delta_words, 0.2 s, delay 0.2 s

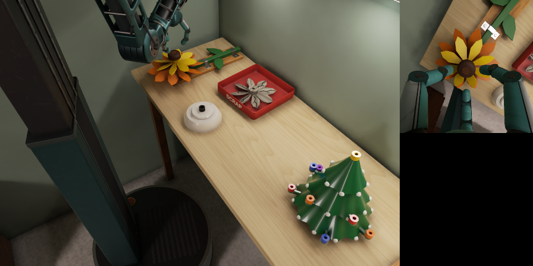R -139 642 1061, 2 99 10, 60 7 -80, 61, tips 0 -38 152, 33 19 152, -35 20 153. Base. Camera 805, -4 73 68, 100 6 0

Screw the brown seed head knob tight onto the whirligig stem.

R left 8 up 44 near 46 tipaway 13 cw 1 tipright 2 open 24t500488500i511507500m491505500 B500500500
